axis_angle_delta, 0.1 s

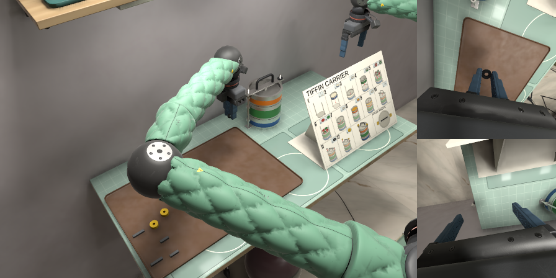R 732 -520 241, 0 0 -100, 1 100 0, 110. L 792 82 203, -1 0 -100, -100 -1 1, 21. Base. Camera 65 690 946, 61 -42 -67, -62 -78 -8

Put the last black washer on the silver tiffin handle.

right position: 0.0 0.0 -0.1; rotation: -0.99 -0.14 -0.01 0.1
left position: 2.2 -4.6 1.6; rotation: 0.07 -0.66 0.75 0.7; gripper: 0.0
base: 0.0 0.0 0.0
